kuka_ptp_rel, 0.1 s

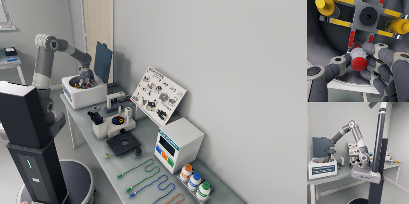R joints 1 19 -9 108 -7 56 5, 582 -69 955, 10 3 -99, 82 -57 6, 25, tips 0 -24 176, 30 17 176, 0 25 179, -30 17 176. Torso joints 699. Base. Camera -810 -751 1844, 83 4 -56, 13 -98 12

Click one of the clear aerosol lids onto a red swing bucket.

PTP_REL {A1 -0.07, A2 0.03, A3 0.02, A4 0.00, A5 0.01, A6 -0.05, A7 0.11}
GRIP(10.1)
